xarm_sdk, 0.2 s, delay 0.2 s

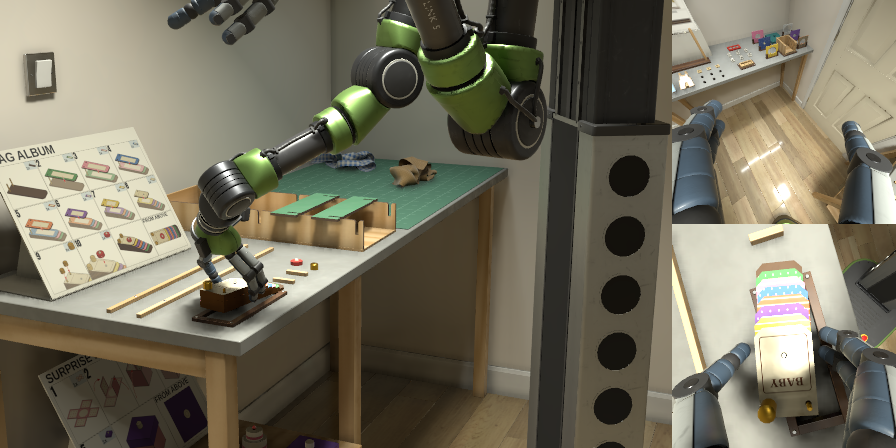R 472 -197 35, -28 -32 -91, -75 66 0, 75, tips 0 -47 146, 12 46 146, -12 45 147. L 489 419 523, 76 31 -57, 38 -92 1, 126, tips 0 75 145, 12 -74 147, -12 -74 147. Base. Camera 447 1435 547, -9 -97 -24, -100 10 0
right.set_servo_cartesian([472.2, -196.6, 34.9, 179.9, -25.0, -131.4])
right.set_gripper_position(507)
right.move_thumb(0.0, -46.7, 145.5)
right.move_index(11.5, 45.9, 146.5)
right.move_middle(-11.5, 45.4, 146.9)
left.set_servo_cartesian([489.5, 419.1, 522.8, 178.6, -55.5, 23.6])
left.set_gripper_position(850)
left.move_thumb(0.0, 75.2, 145.4)
left.move_index(11.5, -74.1, 146.5)
left.move_middle(-11.5, -74.1, 146.5)
base.move(0.0, 0.0, 0.0)

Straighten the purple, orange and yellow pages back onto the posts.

right.set_servo_cartesian([472.3, -196.6, 34.8, 179.9, -24.9, -131.4])
right.set_gripper_position(432)
right.move_thumb(0.0, -40.2, 145.5)
right.move_index(11.5, 39.6, 146.5)
right.move_middle(-11.5, 39.2, 146.9)
left.set_servo_cartesian([489.6, 419.1, 522.7, 178.6, -55.5, 23.6])
base.move(-0.1, -0.1, 0.0)
